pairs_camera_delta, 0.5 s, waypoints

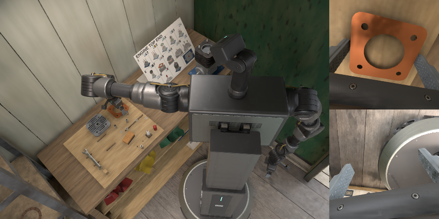R 679 378 1804, 9 52 85, -36 82 -45, 110. L -296 -9 1746, 9 51 85, -72 -56 41, 110. Base. Camera 2332, -9 -52 -85

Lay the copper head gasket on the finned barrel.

R: position x=+0 y=+0 z=+0 | L: position x=-1 y=-8 z=-13 rotation rx=-0.4 ry=-0.1 rz=-0.2 grip=-6 | base forward=+0 left=+0 turn_left=+0.0
